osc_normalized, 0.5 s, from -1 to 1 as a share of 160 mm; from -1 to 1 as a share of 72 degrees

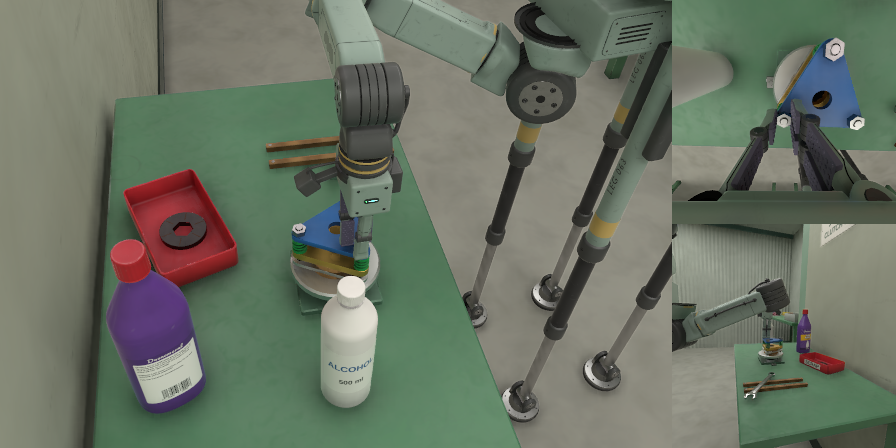R 619 208 139, 0 0 -100, -9 -100 0, 17. Base. Camera 847 765 816, -22 -64 -73, -95 31 2

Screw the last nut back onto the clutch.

[-0.009, -0.018, 0.000, 0.002, 0.000, -0.428, 1.00, 0.000, 0.000, 0.000]
